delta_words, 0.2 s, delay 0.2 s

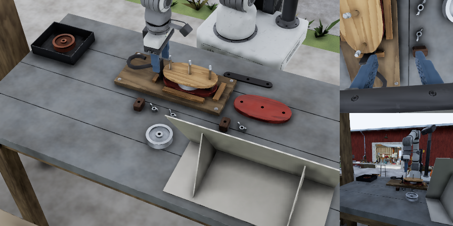R -61 954 1092, 0 100 0, -39 0 -92, 56. Base. Camera 1932, -3 73 68, 100 4 0

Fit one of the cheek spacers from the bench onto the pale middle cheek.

R left 67 down 50 near 33 tipaway 0 B500500500
